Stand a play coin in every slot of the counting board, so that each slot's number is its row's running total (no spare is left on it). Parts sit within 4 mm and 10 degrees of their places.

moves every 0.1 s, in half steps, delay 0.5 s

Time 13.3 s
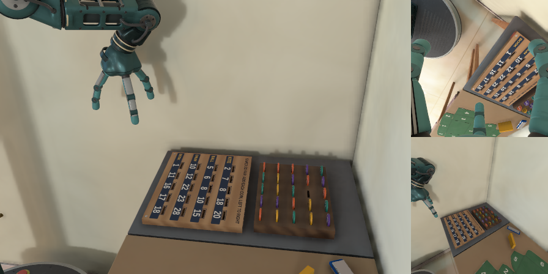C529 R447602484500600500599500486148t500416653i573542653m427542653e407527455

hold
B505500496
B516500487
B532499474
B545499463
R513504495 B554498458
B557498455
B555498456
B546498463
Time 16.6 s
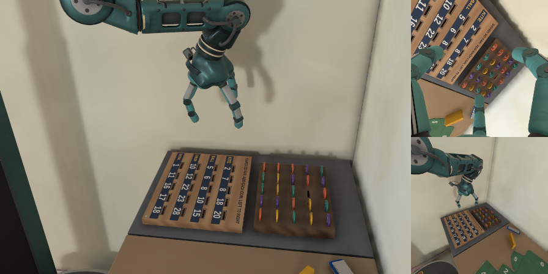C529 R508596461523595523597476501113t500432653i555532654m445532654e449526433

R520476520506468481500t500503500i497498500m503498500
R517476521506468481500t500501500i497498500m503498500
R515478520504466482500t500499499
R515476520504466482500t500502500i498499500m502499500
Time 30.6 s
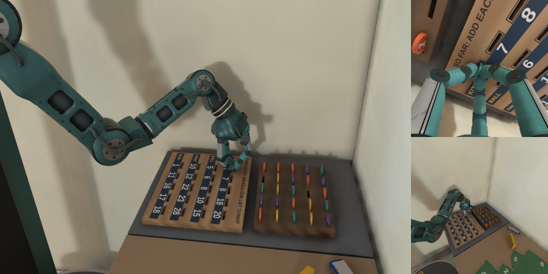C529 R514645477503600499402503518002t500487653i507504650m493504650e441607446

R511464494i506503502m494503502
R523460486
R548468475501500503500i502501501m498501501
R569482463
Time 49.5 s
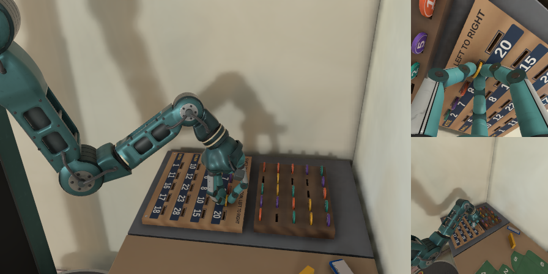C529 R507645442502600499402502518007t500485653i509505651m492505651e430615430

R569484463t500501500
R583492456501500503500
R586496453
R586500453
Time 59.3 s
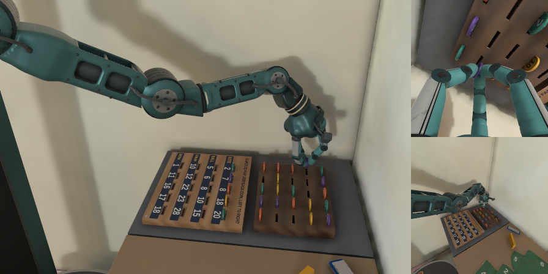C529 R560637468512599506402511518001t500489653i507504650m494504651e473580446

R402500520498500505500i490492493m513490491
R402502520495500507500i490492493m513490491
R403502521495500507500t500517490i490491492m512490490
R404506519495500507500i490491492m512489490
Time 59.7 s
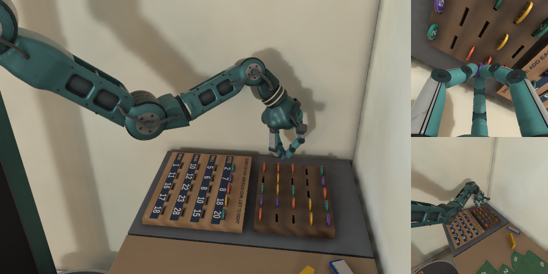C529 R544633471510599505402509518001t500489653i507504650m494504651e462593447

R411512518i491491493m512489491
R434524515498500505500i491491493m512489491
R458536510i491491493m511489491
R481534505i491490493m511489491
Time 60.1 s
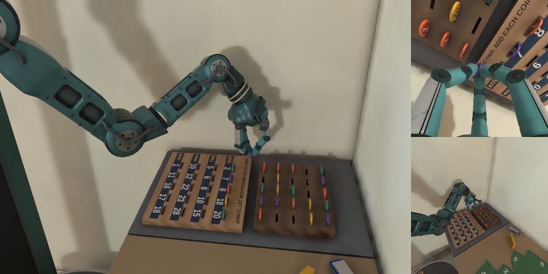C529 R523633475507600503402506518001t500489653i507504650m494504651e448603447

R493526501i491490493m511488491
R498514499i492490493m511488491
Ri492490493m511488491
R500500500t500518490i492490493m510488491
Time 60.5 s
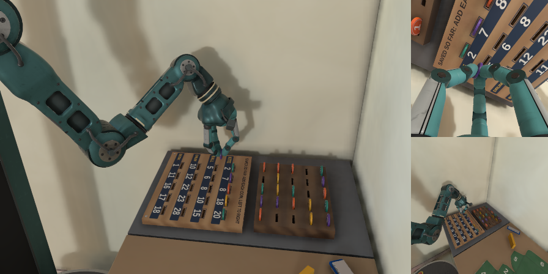C529 R504636479504600500402504518001t500489653i507504650m494504651e437609447

Ri492490493m510488491
Ri492490493m510488491
R502506501i493490494m510488492
R502514501i493489494m510488492
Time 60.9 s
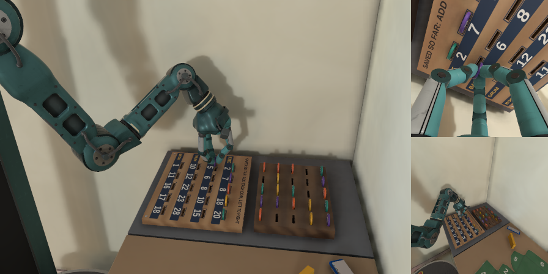C529 R502642479503600500402503518001t500489653i507504650m494504651e434610446

R500518500i493489494m509487492
R500516500i493489494m509487492
R500508500i493489494m509487492
R500502500t500518489i494489494m509487492
Ri494489494m509487492
Ri494489494m509487492
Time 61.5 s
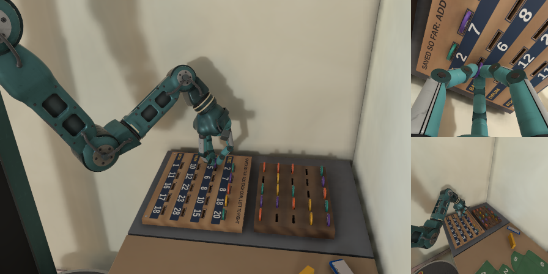C529 R502643479503600500402503518001t500489653i507504650m494504651e434610445

Rt500514493i495493496m508492495
R500500500t500505498i498497499m502497498
R500502500t500499500i501500500m499500500
Rt500499500i501501500m499501500
Rt500499500i502501500m498501500
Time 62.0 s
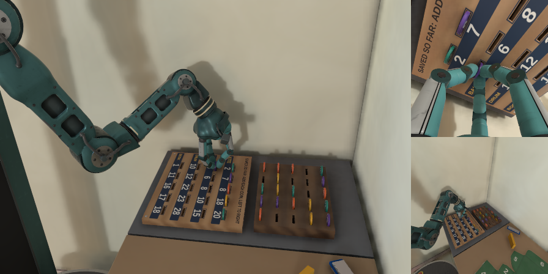C529 R502645479503600500402503518001t500489652i507504650m494504651e434611445

R500496500t500498500i502501500m498501500
R500492500t500495499i506503500m493504500
R500482500t500493499i508505501m492505500
R503470499t500496500i506504502m493504501
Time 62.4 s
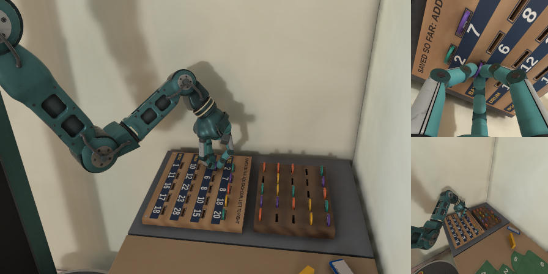C529 R502646479503600500402503518004t500487653i508504651m493504652e434611445

R512462497
R527460494
R555468489499500502500
R579484484i501500500
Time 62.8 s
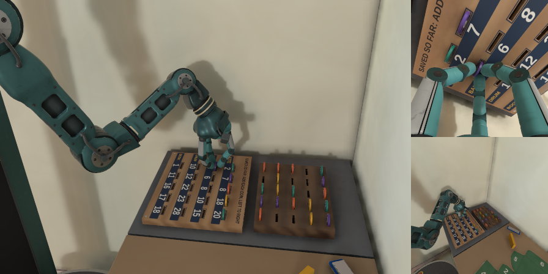C529 R502645479503600500402503518009t500484653i510506650m490506651e434611445

R594494480501500503500
R597498479
R597498479
R591500481500500500500
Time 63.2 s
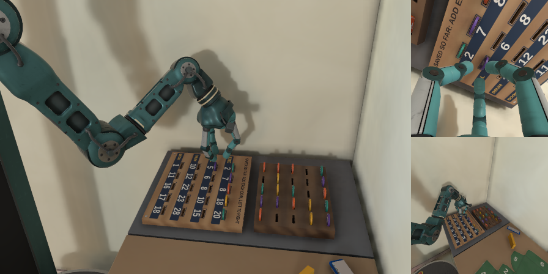C529 R506636479503600500402503517022t500480653i516509652m484510652e438609447

R576502485
R560504487
R541508492
R521510496
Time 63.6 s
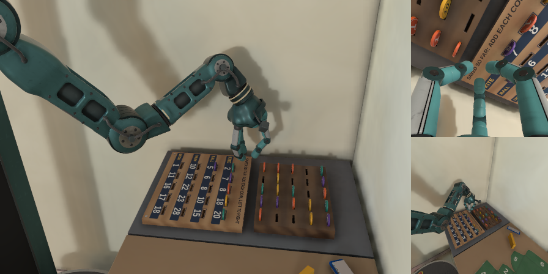C529 R526635474500600500402500518022t500480653i517510652m483510652e451601448

R509508500
hold
hold
hold
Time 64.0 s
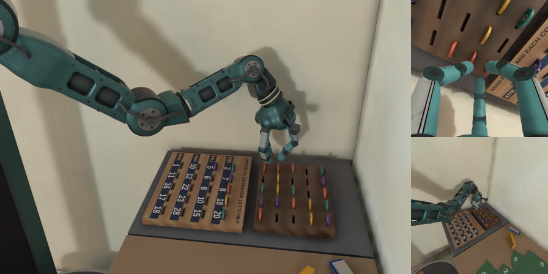C529 R541636471500600500402500518022t500480653i517510652m483510652e464590449

R498514499
R498528499t500504499i498499500m502499500
R498530499t500506499i496498500m504498500
R500522500t500506500
R500512500t500504500i496497500m504498500
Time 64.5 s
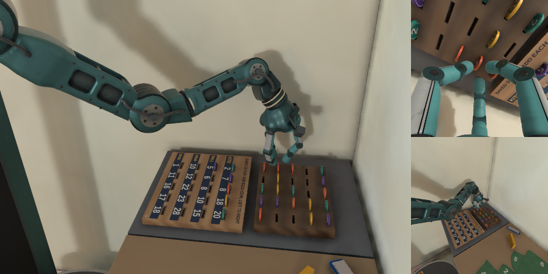C529 R543637471500600500402500518022t500480653i517510652m483510652e465588449

Rt500504500i496497500m504498500
Rt500505500i496497500m504498500
R500498500t500503500i495497500m504497500
R500492500t500499500i495497500m500500499
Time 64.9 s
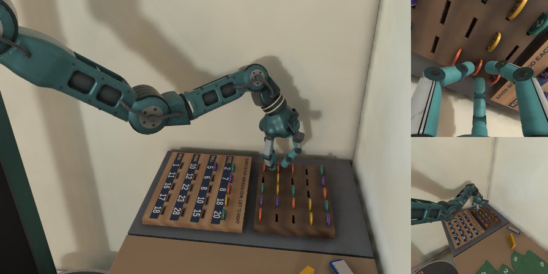C529 R543641471500600500402500518018t500483652i516509652m485509652e465589448

R500486500t500499499i494497499m500500499
R500478500t500504499i497498499m503499499
R496474498t500511496i493496495m510494496
R484468497t500516493i487492491m516491491
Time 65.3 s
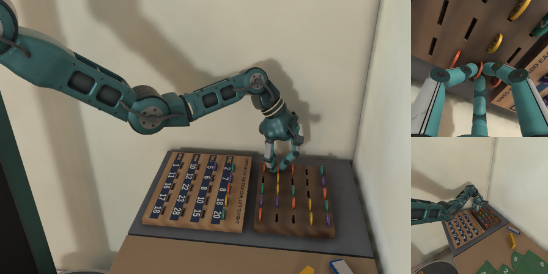C529 R543643471500600500402500518009t500488653i511507653m489507653e465589448

R462466497t500518490i482489487m518489488
R434474497i483490488m516490489
R408488495500500500500i484490489m514491490
R394498493i485490489m514491490
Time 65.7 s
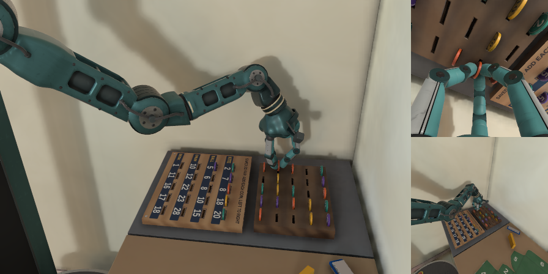C529 R543640471501600500402501518006t500487653i508504653m489506652e465589449

R391500489498500499500i485490489m514491490
R393504490i485490489m514490490
R398510493i485489489m514490490
R421524496500500500500i486489489m514490490
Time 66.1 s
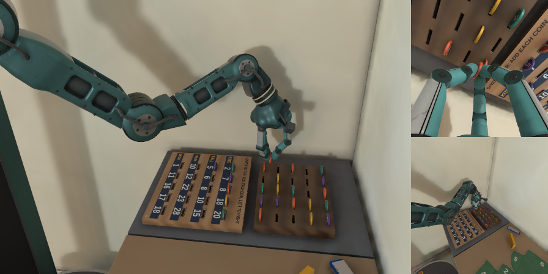C529 R535634470501600500402501518001t500489653i506504652m494504651e459595447

R444538497i486489489m514490490
R473538497i486489489m513490490
R492528499499500502500i486489489m513489490
R500516500i487488489m513489490
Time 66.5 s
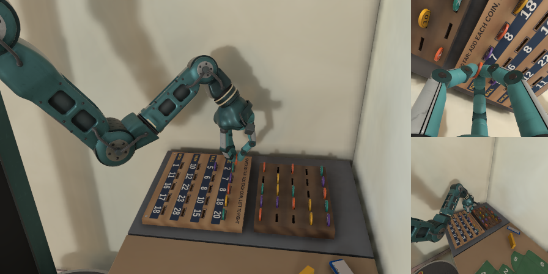C529 R512633468503600500402503518001t500489653i506504652m494504651e442607444

Ri487488490m513489490
Ri487488490m513489490
Rt500518490i487488490m513489490
R500500500i487487490m513488490
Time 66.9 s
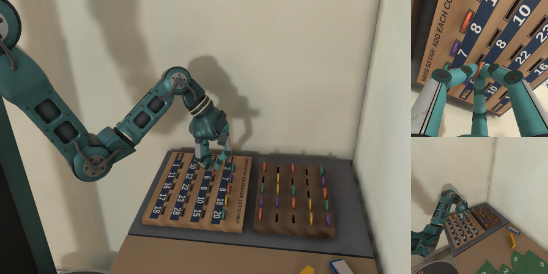C529 R500640467503600500402503517001t500489653i506504652m494504651e431613439

R500506500i488487490m513488490
R500514500i488487490m512488490
R500516500i488487490m512488490
R500514500i488487490m512488490
R500510500i488487490m512488490
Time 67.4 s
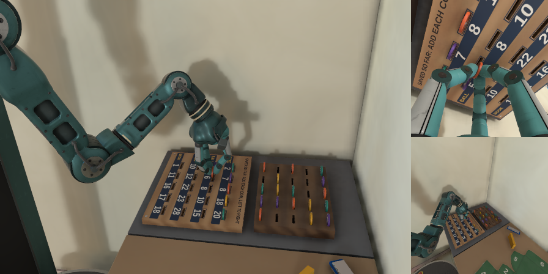C529 R500642467502600500402502518001t500489653i506504652m494504651e430613439

Ri489487490m512488490
Ri489487490m512488490
Rt500518489i489486490m512488490
Rt500514492i491491493m509491493
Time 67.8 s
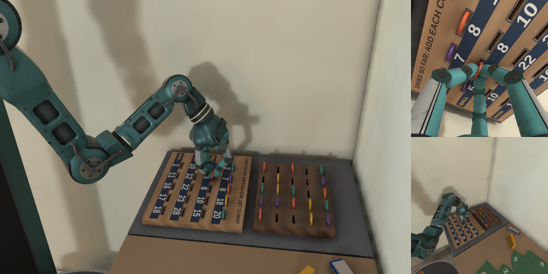C529 R500644468502600500402502517001t500489653i506504652m494504651e430614439

R500500500t500505498i497496498m503497498
R500502500t500499500i501500500m499500500
Rt500499500i501501500m499501500
Rt500498500i502501500m498501500
R500498500t500498500i502501500m498501500
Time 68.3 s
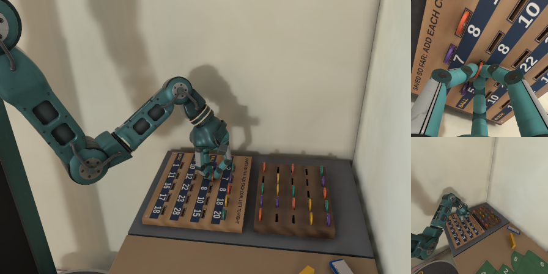C529 R500645468502600500402502518001t500489653i506504652m494504651e429614438

R500492500t500495500i506504500m495503500
R500480500t500492499i509505500m491505501
R503470499t500495499m493504501
R512462492t500498499
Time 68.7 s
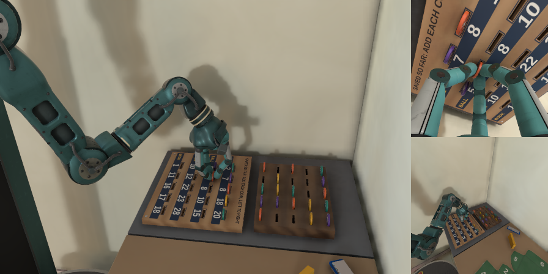C529 R500645468503600500402503518004t500487653i507504652m492504651e429614438

R528458482t500501500
R554468467
R577484453501500503500
R587496446
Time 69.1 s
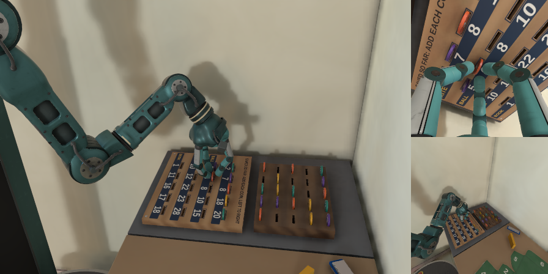C529 R500643468503600500402503518018t500480653i514508652m486508652e430614439

R587500446
R576502452500500500500
R561504461
R539508476500500500500
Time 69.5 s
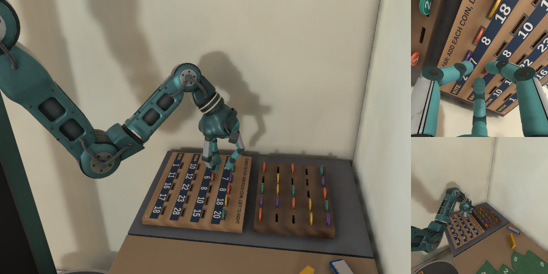C529 R508635462502600500402502518023t500480653i517510652m484510652e436611440

R522510485
hold
R503502499
hold
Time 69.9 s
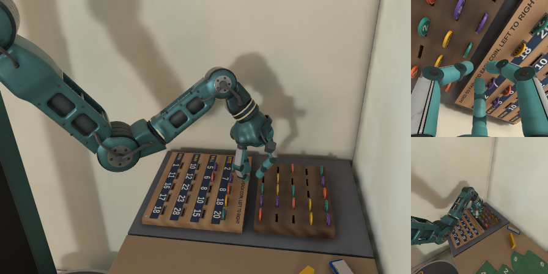C529 R525636452500600500402500517022t500480653i517510652m483510652e449605437

hold
R500514500
R497528501t500503500i498499500m502499500
R497528501t500505500i496498500m504498500
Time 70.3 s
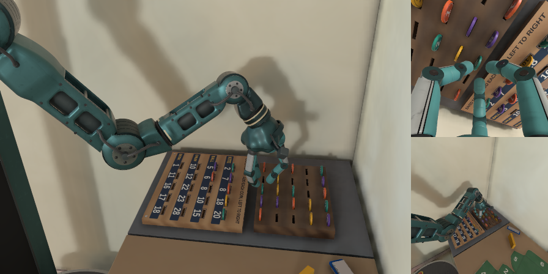C529 R530637449500600500402500518022t500480653i517510652m483510652e453603436

R500520500t500505500
R500510500t500505500i496498500m504498500
R500504500t500505500i496498500m504498500
R500500500500500500500t500505500i496498500m504498500
R500498500i496498500m504497500
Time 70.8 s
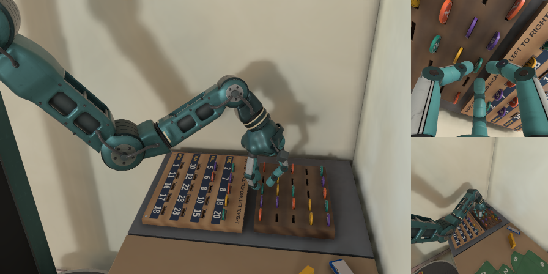C529 R530639449500600500402500518022t500480653i517510652m484510652e452604436

R500492500t500502499i499500500m501499499
R500486500t500507496i493496496m508495495
R500478500t500513493i486492491m514492491
R497474501t500516491i482490488m518490488
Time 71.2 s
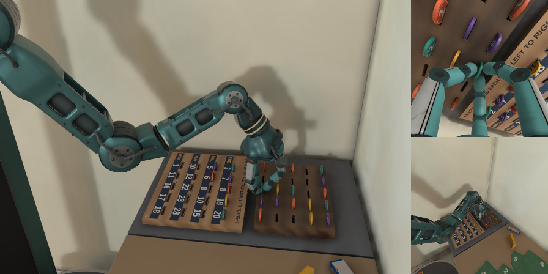C529 R530643449500600500402500518011t500487653i513507652m488507652e451604436

R483468504t500517491i486492491m514492491
R462464507t500516491i488493492
R433476514
R409490519499500497500m512492492
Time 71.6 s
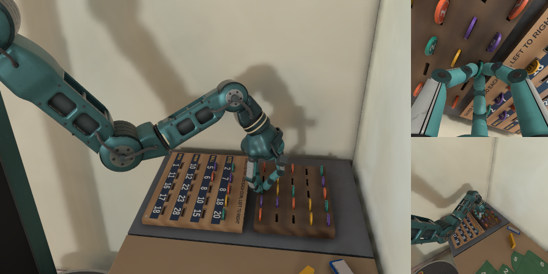C529 R530641449500600500402500518007t500488653i511506652m490506652e451604436

R396500522
R399506521i489492493m511492492
R418524517500500500500i490492492m511492492
R443538510t500517490i490492492m511491492
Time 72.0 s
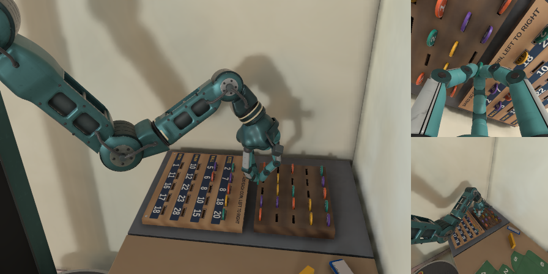C529 R526635450500600500402500518001t500489653i507504650m494504650e450605436

R471538507i490492492m511491492
R490528502i490492493m511491492
R497516501i490492493m510491492
R500506500500500500500i491491493m510491492
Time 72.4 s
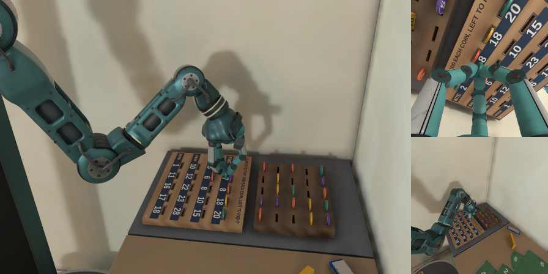C529 R505634454502600500402502518001t500489653i507504650m494504650e435612436

Ri491491493m510491492
Ri491491493m510490492
R500500500i491491493m510490493
R500506500t500518490i491491493m509490493
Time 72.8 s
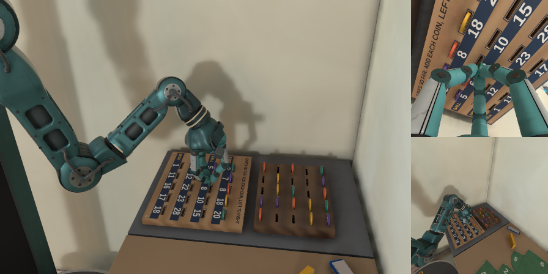C529 R497641456503600500402503518001t500489653i507504650m494504650e427615434

R500514500i491490494m509490493
R500518500i492490494m509490493
R500516500i492490494m509489493
R500510500i492490493m509489493
Ri492490494m509489493
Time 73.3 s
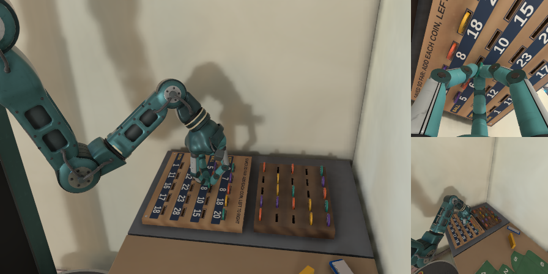C529 R497642456503600500402503518001t500489653i507504650m494504650e426615433

Ri492490494m509489493
Rt500518489i492490493m508489493
Rt500514492i494493495m507492495
R500502500t500505498i498497499m502497499
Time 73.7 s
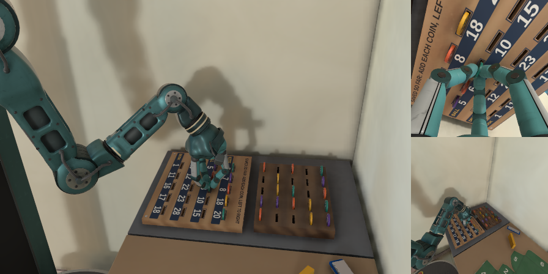C529 R497645456503600500402503518001t500489653i507504650m494504650e425616433

Rt500499500i501500500m499500500
Rt500499500i501501500m499501500
Rt500499500i502501500m498501500
R500498500t500498500i502501500m498501500
R500492500t500495499i506503500m494503500
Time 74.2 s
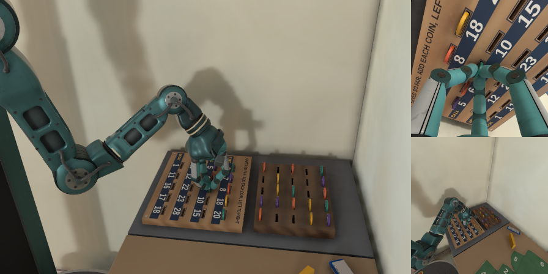C529 R497645456503600500402503518001t500488653i507504650m494504651e425616433

R500480500t500493499i508505501m492505501
R503470499t500496499
R513462495
R532458488i502501501m498501501
R558468477
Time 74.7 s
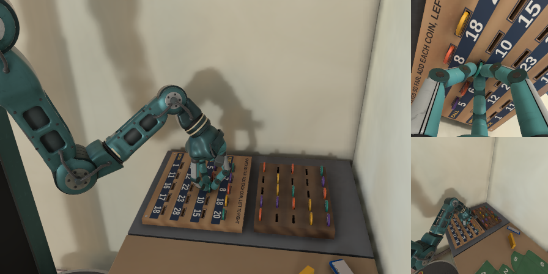C529 R497645456503600500402503518006t500485653i509505651m492505651e425616433

R584484469
R598494462499500497500
R600498461
R602500462
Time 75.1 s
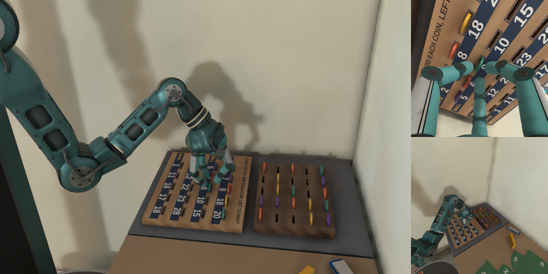C529 R498639455503600500402503518021t500480652i516509651m484509652e428615434

R603500460
R603500460
R602500462500500496500
R601500464
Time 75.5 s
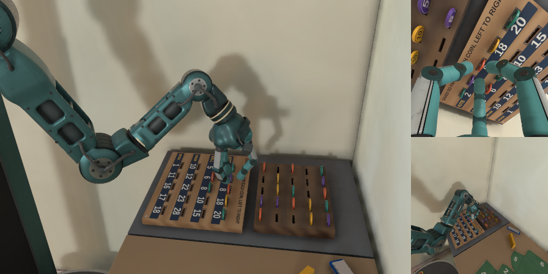C529 R515635449503600500402503518023t500480652i517510652m483510652e441610435

R597500464
R584502467
R568506475
R547508483
